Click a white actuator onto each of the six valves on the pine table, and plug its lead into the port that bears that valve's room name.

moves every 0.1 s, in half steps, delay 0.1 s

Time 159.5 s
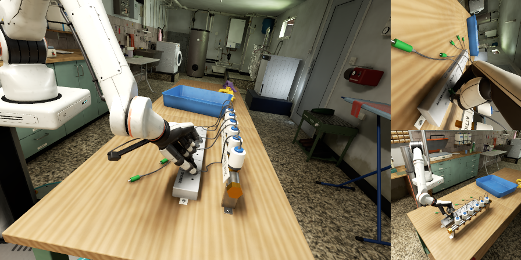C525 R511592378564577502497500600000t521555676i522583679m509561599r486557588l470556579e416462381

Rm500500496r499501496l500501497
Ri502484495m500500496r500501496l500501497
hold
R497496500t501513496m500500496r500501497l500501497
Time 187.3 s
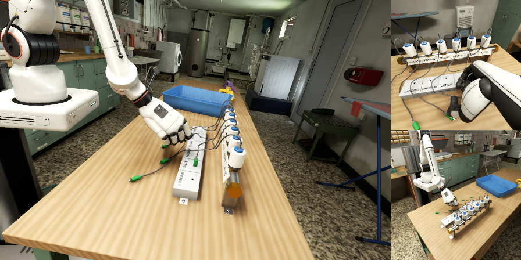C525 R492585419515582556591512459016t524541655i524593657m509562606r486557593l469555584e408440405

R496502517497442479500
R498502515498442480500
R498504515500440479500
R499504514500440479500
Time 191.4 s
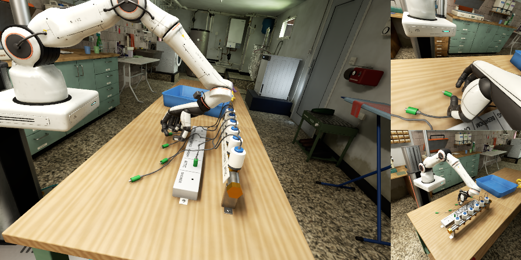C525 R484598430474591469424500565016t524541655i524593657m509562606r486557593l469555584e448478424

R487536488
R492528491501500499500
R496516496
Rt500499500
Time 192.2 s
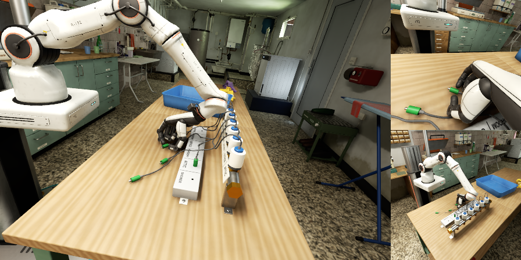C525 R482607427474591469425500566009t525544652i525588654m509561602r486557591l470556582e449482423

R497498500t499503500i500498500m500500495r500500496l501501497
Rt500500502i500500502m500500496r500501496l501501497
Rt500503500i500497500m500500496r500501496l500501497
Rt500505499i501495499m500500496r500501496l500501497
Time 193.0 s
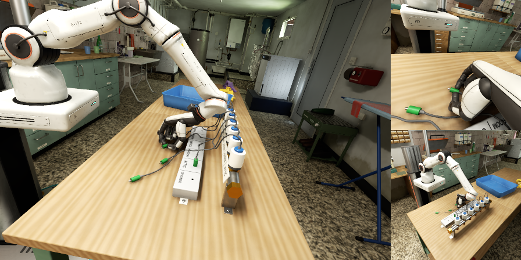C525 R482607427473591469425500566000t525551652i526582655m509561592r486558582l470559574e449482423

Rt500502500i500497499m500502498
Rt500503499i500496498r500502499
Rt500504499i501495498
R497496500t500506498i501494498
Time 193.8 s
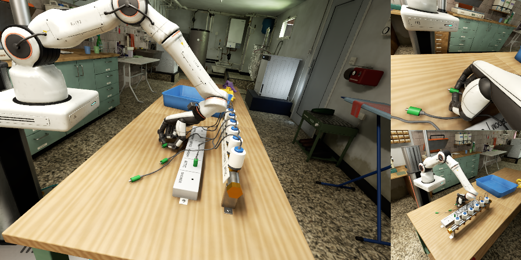C525 R482605427473591469425500566000t525552653i526582655m509564589r486561580l469559572e449480423

R499468499m500500501l500500501
R499476499t501503499
R497490500t501504499r500500501
hold
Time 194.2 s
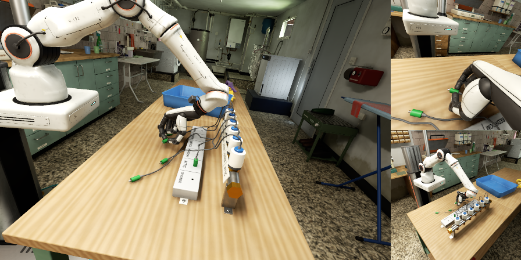C525 R482600427474592470425500566001t525551654i526582656m509564590r486561580l469559573e447477422

hold
R501488499511508498500
R503478500524516494500t501506498i501494498m500500501
R505470503536524489500t501509496i502491496
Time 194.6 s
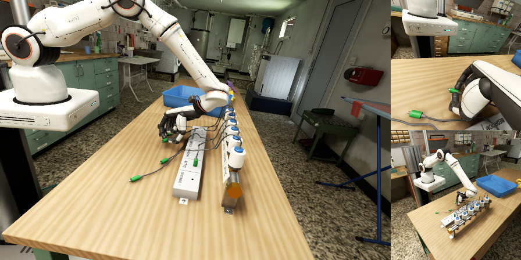C525 R482598428474593476427497569000t525551654i526582656m509564590r486560581l469559573e446474419

R507472507543528488500
R508474509548532484500t501510495i502490495m500500499r499501499
R511478512548534481500t502512494i502489494l501500499
R512478513546536480500t502514493i502487493
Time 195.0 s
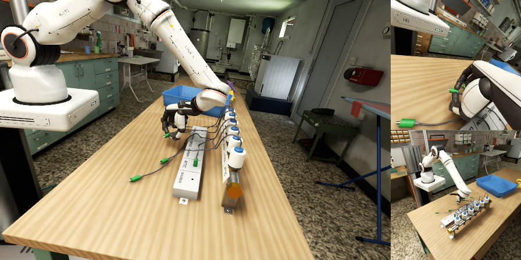C525 R484593431480598506440483578000t525552654i526581656m509564590r486561580l469559573e442469411

R515482516545538481500t502515493i502486492
R514482519542540478500t503517492i503484491
R514484522539542478500
R516484524535544477500t503518491i504483491
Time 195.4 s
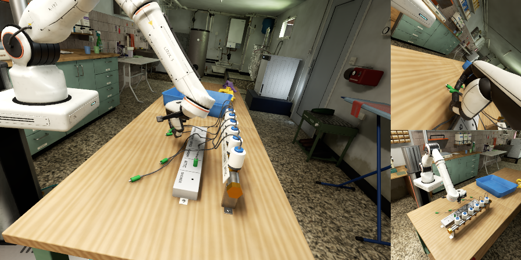C525 R488589437502592540459464584000t525553654i526581656m509564589r485561580l469559572e437465401

R517486525531546475500r500500499
R520484528526548472500
R522484534519550470500
R526484538508550466500
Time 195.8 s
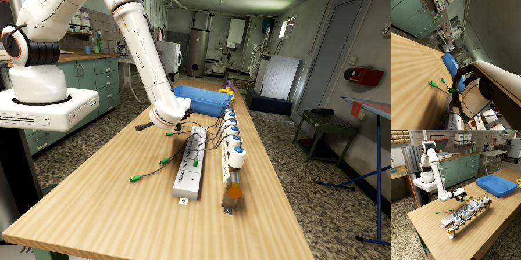C525 R496584444539576553483450585000t523553655i536579656m509564589r485561579l469559572e432459397

R529486541498548464500
R531488544486544464500t507518490i494485490
R533490546478540463500
R534492547468536464500
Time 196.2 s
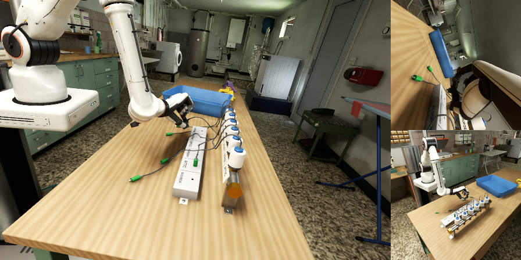C525 R505581452571563530501456590000t523553655i534579656m509564589r485561579l469559572e428453408

R537498545462532467500
R539502540458526471500
R536508535460522476500t507518490i496483490
R531512526468518483500
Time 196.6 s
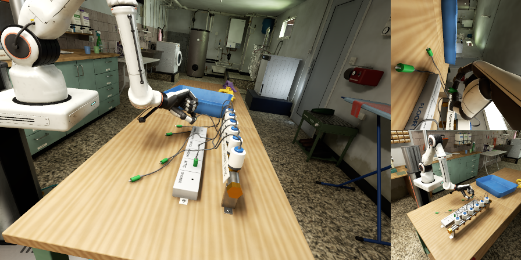C525 R513581458586551500513478597000t524553654i534579656m509564589r485561579l469559572e427451422

R522516515477514489500
R512508508486508494500t507519490i501484491
hold
Rt504518491i502486492m500500499
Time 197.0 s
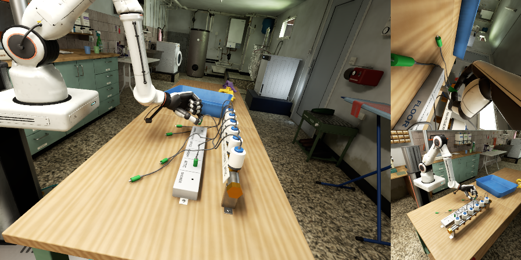C525 R519583460589541482522495597000t528552655i527580656m509564589r485561579l469559572e428454432

Rt502513493i500490494r500501499l500500499
Rt500508495i499494496m500501498l500501499
R499500499m500500499
Ri501494497l501500500
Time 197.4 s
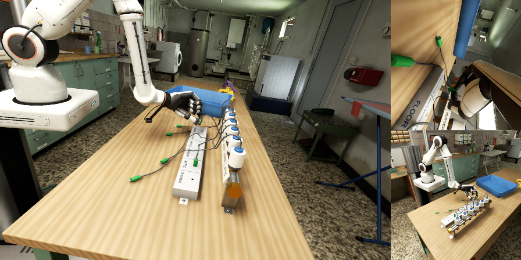C525 R519583461589541482522495597000t528552655i526580656m509564588r486562579l468560571e428454432

Rt500509496m500500501l501499501
hold
hold
R499496499
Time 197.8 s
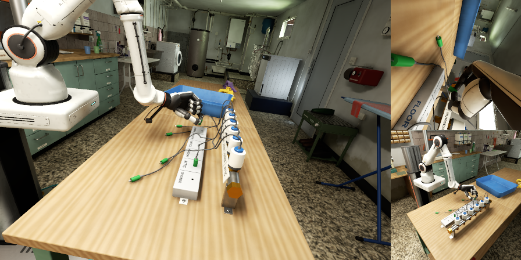C525 R519583461589541482522495597000t528552655i526581656m509564588r486562579l469559572e428454432

R501496499
hold
R499498499
hold
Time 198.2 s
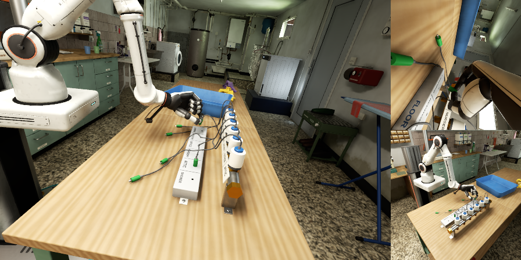C525 R519583461589541482522495597000t528552655i526581656m509564588r486562579l469559572e428454432

hold
R506500497492500500500
R513504496482500500500
R519508497476500500500t499509495i501492497
R519512497476500500500t500511494i502491496
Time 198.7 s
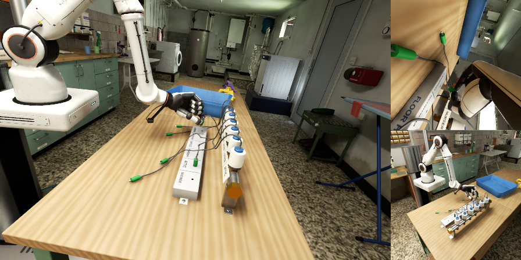C525 R522584460589538477522506597000t528552655i526581656m509564588r486562579l469559572e428454433

R510520496484500501500t500513493i502489494
R503522497493500501500t501515492i503487493
R497520500t500514493i502488494
R496514501t500509495i501492496m500500499l500501500
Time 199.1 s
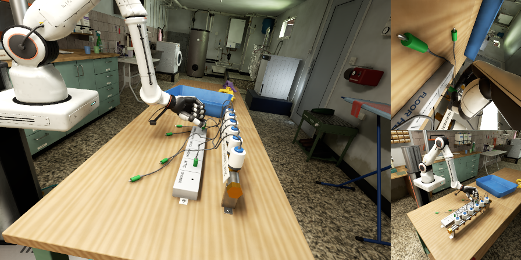C525 R524588459589537474522514596000t527553654i526581656m509564588r486562579l469559572e430456434

R490508501t500508496i501493497
R486508499t501510495i501491496m500499500l501500500
R489508499t502512494i502489495m500500501
R493506498t503514493i502487493
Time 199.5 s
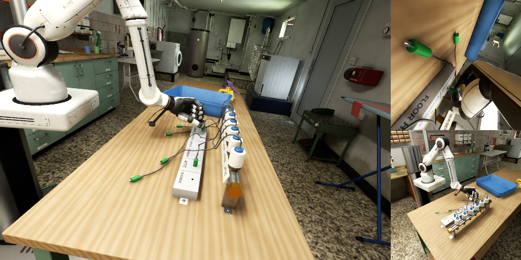C525 R523590460589537474522514597000t525553654i526581657m509564588r486562579l468560572e431457435

Rt504515492i503486492
Rt504517491i503484491
Rt504518490i503483490
hold
hold
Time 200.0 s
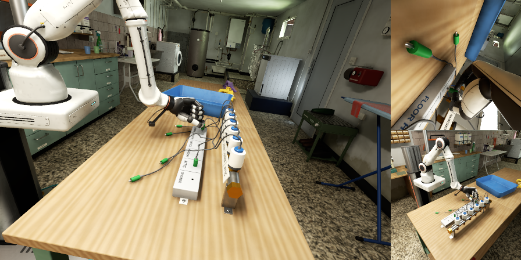C525 R523590460589537474522514597000t524553654i526581657m509564589r486562579l469560572e431457435

R499498501
R501492504
R501490504
Rt503514493i503487493
Rt502510496i502491496m500500499
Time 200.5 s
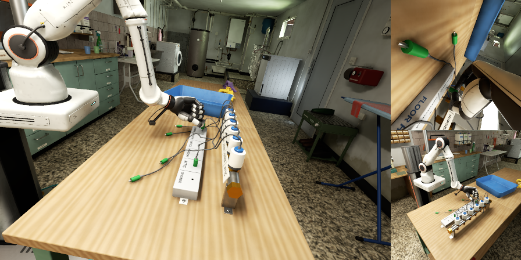C525 R523589461589537474522514597000t526553654i526581656m509564589r486562579l469560572e430457436

Rt501508496i501493497
hold
hold
hold
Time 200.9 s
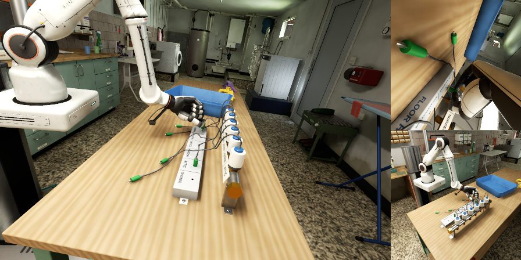C525 R523589461589537474522514597000t526552655i526581656m509564588r486562579l469560572e430457436

R499498493509500498500
R499498490516500497500
R498498489516500497500t501509495i501492496m500500501
R499500493511500498500t501511494i502490495
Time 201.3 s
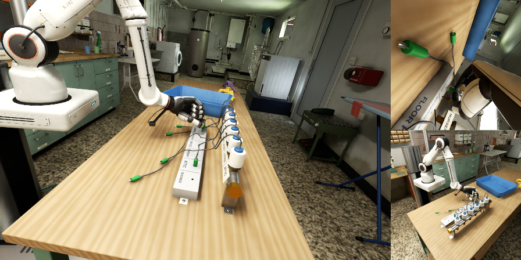C525 R523589460590538476522508597000t526552655i526581656m509564588r486562579l469560572e431458434

R499504496t501510495i502491495
R499506499t501508496i501493496
R494508500
R490510501t501509495i501492496
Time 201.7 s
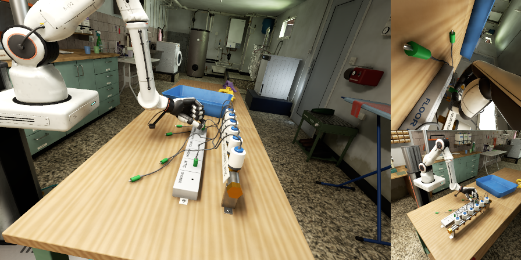C525 R523589459590538478522503597000t526552654i526581656m509564589r486562579l469560572e433459433

Rt502511495i502490495
Rt502513494i502488494
Rt503515493i503487493
Rt503516492i503485492
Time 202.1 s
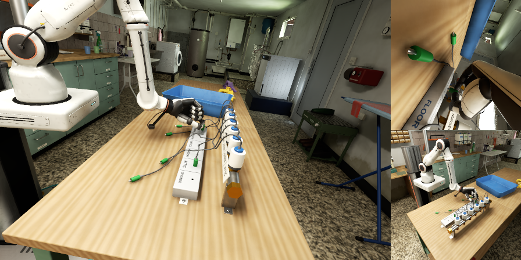C525 R522590460590538478522503597000t525553654i526581656m509564589r486562579l469560572e434460434

Rt504518491i504483491
R495504497i503483490
hold
Ri499481488
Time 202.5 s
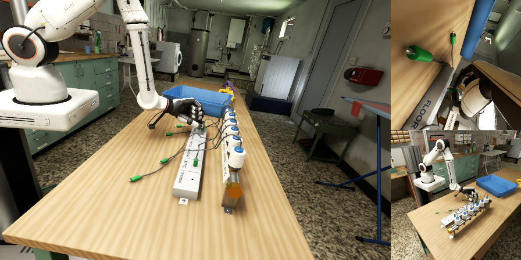C525 R523590460590538478522503597000t525554654i530582658m509564589r486562579l469560572e434460434

R496502498
hold
hold
hold
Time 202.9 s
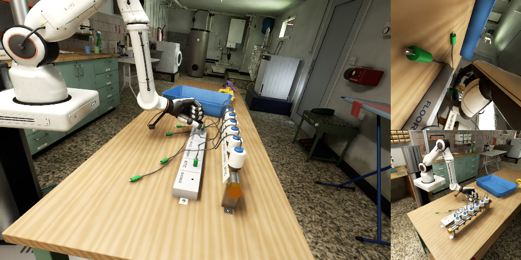C525 R523590460590537478522502597000t525554654i533582658m509564589r486562579l469560572e434460434

hold
hold
R493504493500500500500
R491506490510500499500t506523486i498474482r500500501
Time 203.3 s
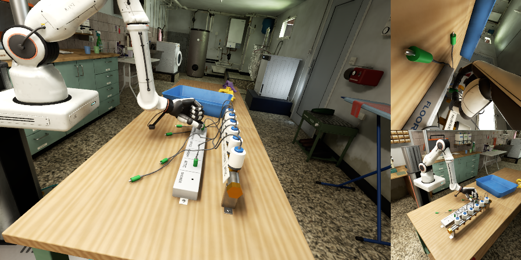C525 R523590460590537479522502597000t525554654i533582658m509564589r486562579l469560572e434460434

R488506487517500498500t507525485i499473480
R491508490514500498500
R496510496t507526484i504474482
R497512497i505475484
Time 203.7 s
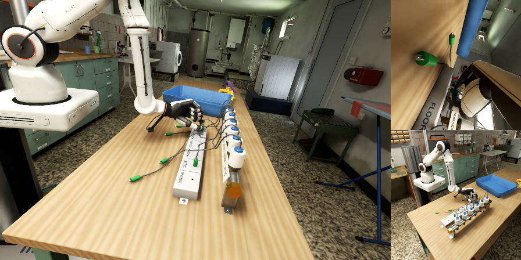C525 R522591459591538482523492597000t526553655i526581656m509564589r486562580l469559572e436463432

R496512498
R496514498
R495514497499500501500
R495516497
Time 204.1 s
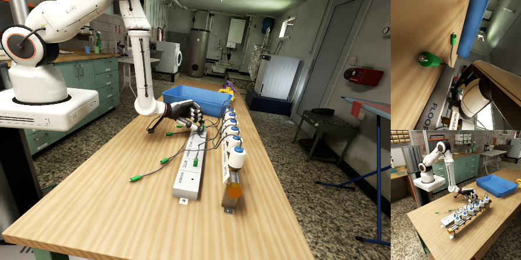C525 R522592459591537482522492597000t526554654i526581656m509564589r486562580l469559572e438464432

hold
R495516497t502525485
R495514497
R495508497
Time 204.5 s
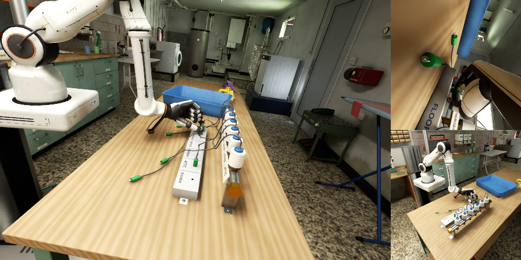C525 R522592459591537482522492597000t524554654i526581657m509564589r486562580l469559572e438465432

R497502497
hold
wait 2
R497504497t505526484i506473482
R499508499t505527484
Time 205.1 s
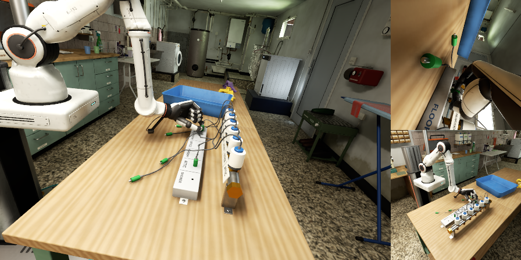C525 R522593459591538482522493597000t524554654i526581657m509564589r486562580l469559572e438464433

R499510499t505527483i506473482
R499512499
R499514499
R499514499
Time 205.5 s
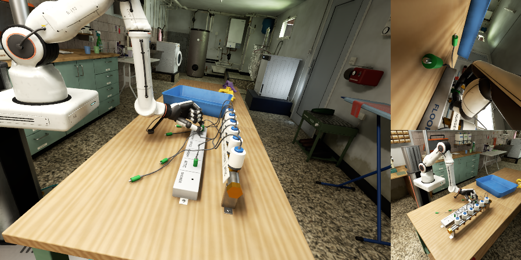C525 R522593459591537482522493597000t524554654i526581657m509564589r486562580l469559572e438465433

R497514497
R497514497
hold
hold
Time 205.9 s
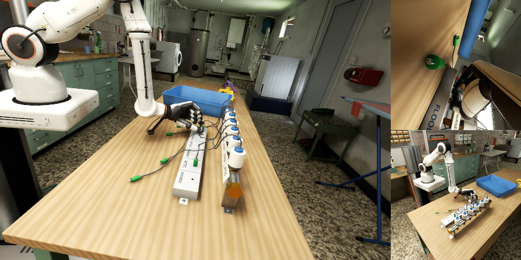C525 R522594459591537482522493597000t523554654i526581657m509564589r486562580l469559572e439466433

R497510497
R497504497
hold
hold
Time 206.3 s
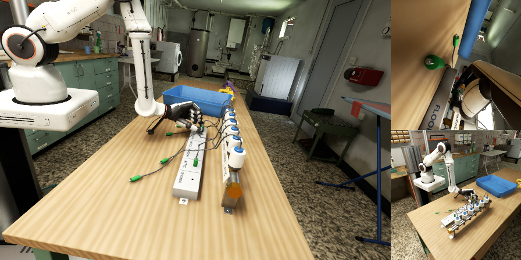C525 R522594459591538482522493597000t523554654i526581657m509564589r486562580l469559572e438465433

hold
R497502497t503514493i503485492
R497498497t499500500i500499500
Rt500499500i500501500
Rt500498500i500502500
Rt500498500i500502500
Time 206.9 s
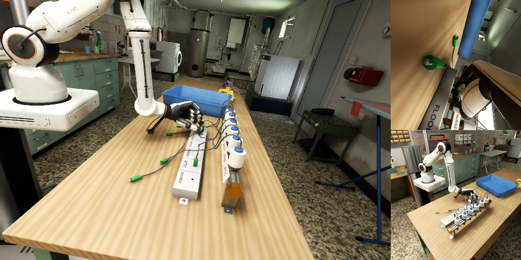C525 R521594459591538482522493597000t523553654i525583657m509564589r486562580l469559572e438465433

Rt500497500i500502500
Rt501491500i499508499m500498506r500497504l501498505
Rt501490500i499510499m500497510r500498504l500498504
Rm500497511r500497509l501497508
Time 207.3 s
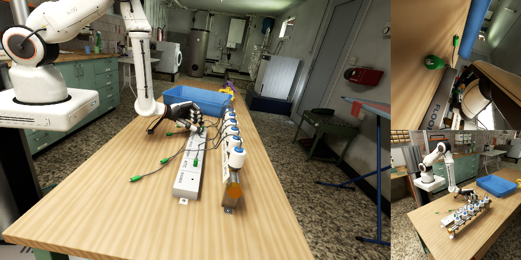C525 R522594459591538482523493597005t523549654i525587657m509564590r486561581l469559573e438465433

R497498500i499502500m500500509r500499506l501499504
R480490505i500499500m500501506
R457480506t500502500m500501504r500499506l501499505
R442460495512492505500t500503500r500499505
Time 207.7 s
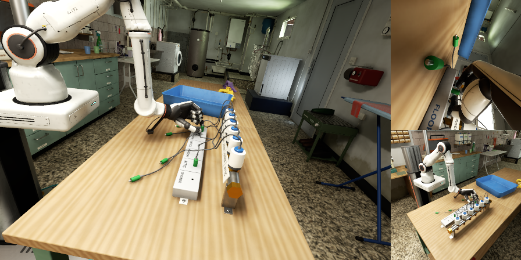C525 R519592460591538482522493597015t524541654i524593656m509562604r486558589l469556580e436463433

R440444478528484510500t501509498i501494498m500500499r500500502l501500502
R450446453539480516500t500501500i500496500m500500501r500500501l500500501
R457460437544478520500t501505498i501493498m500500499r500500499l500500499
R464476427541476522500t500496501i500500501m500500502r500500501l500500501
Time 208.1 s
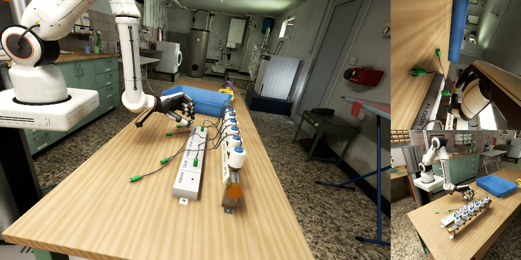C525 R507582455588547501513474596008t524546654i525589656m509562604r486557593l470555584e430454416

R469486423535472525500t501503499i501495498m500500499r500500499l500500499
R473492422530470524500t499496501i499502501m500500501r500500501l500500501
R475496423520466525500
R475500423509460525500
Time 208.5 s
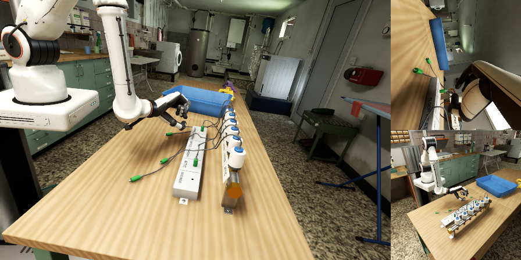C525 R500580441575557532500451587007t525546654i525588655m509561604r486557593l469555584e428456396

R477504424499456525500t500499501
R482506425489450526500
R484508431477450526500
R487510437469452525500
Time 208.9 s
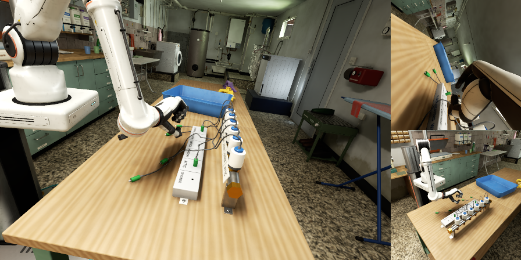C525 R494581427549570552478452585010t524544655i525589656m509562605r486557594l469555584e428460387

R486510445463454525500
R489510451459458526500
R488510454456460526500
R491512457452462524500
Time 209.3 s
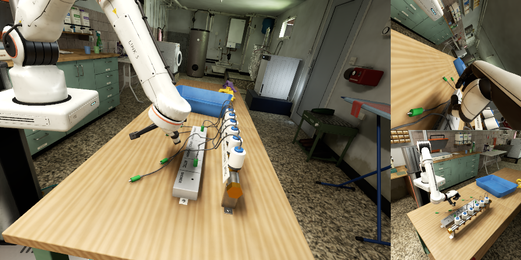C525 R490584416522586546459466584010t524544655i525589656m509562605r486557594l469555584e430461389

R492516458451464523500
R492518464449468524500
R493520468449470524500
R494522476452470521500
